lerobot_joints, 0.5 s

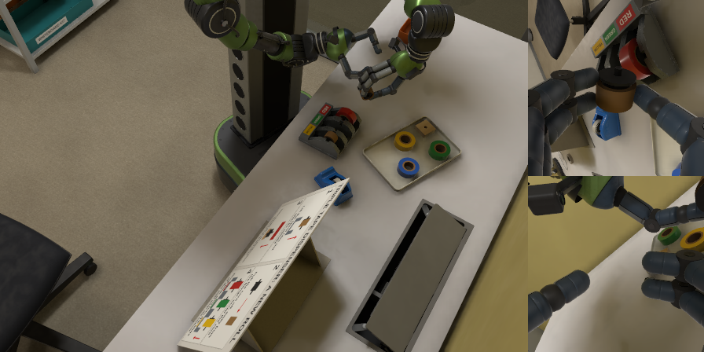R joints -84 -20 69 32 69 94, 292 47 142, 95 30 -1, 24 -77 -60, 39, tips 0 -29 130, 12 27 130, -12 27 131. L joints -26 -5 101 7 -95 -88, 354 -36 136, -29 -67 -69, 29 62 -73, 27, tips 0 22 145, 12 -22 146, -12 -22 147. Torso joints 726. Base. Camera 888 -790 1127, -42 33 -85, 61 79 0
{"right_j1.pos": -84.2, "right_j2.pos": -19.6, "right_j3.pos": 69.4, "right_j4.pos": 32.5, "right_j5.pos": 69.2, "right_j6.pos": 93.7, "right_grip.pos": 31, "right_thumb_x.pos": 0.0, "right_thumb_y.pos": -28.7, "right_thumb_z.pos": 129.7, "right_index_x.pos": 11.5, "right_index_y.pos": 27.4, "right_index_z.pos": 130.5, "right_middle_x.pos": -11.5, "right_middle_y.pos": 26.7, "right_middle_z.pos": 130.6, "left_j1.pos": -25.5, "left_j2.pos": -4.8, "left_j3.pos": 101.0, "left_j4.pos": 6.7, "left_j5.pos": -95.2, "left_j6.pos": -87.7, "left_grip.pos": 21, "left_thumb_x.pos": 0.0, "left_thumb_y.pos": 21.7, "left_thumb_z.pos": 144.7, "left_index_x.pos": 11.5, "left_index_y.pos": -22.1, "left_index_z.pos": 146.3, "left_middle_x.pos": -11.5, "left_middle_y.pos": -21.6, "left_middle_z.pos": 146.7, "t1.pos": 726.2, "forward.pos": 0.0, "left.pos": 0.0, "turn_left.pos": 0.0}

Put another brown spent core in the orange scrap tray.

{"right_j1.pos": -84.1, "right_j2.pos": -19.5, "right_j3.pos": 69.3, "right_j4.pos": 32.4, "right_j5.pos": 69.2, "right_j6.pos": 93.7, "right_grip.pos": 31, "right_thumb_x.pos": 0.0, "right_thumb_y.pos": -28.4, "right_thumb_z.pos": 129.6, "right_index_x.pos": 11.5, "right_index_y.pos": 27.9, "right_index_z.pos": 130.7, "right_middle_x.pos": -11.5, "right_middle_y.pos": 27.1, "right_middle_z.pos": 130.5, "left_j1.pos": -6.6, "left_j2.pos": -23.5, "left_j3.pos": 115.4, "left_j4.pos": 12.5, "left_j5.pos": -87.4, "left_j6.pos": -67.6, "left_grip.pos": 10, "left_thumb_x.pos": 0.0, "left_thumb_y.pos": 10.1, "left_thumb_z.pos": 140.7, "left_index_x.pos": 11.5, "left_index_y.pos": -11.4, "left_index_z.pos": 143.5, "left_middle_x.pos": -11.5, "left_middle_y.pos": -11.5, "left_middle_z.pos": 143.0, "t1.pos": 726.2, "forward.pos": 0.0, "left.pos": 0.0, "turn_left.pos": 0.0}
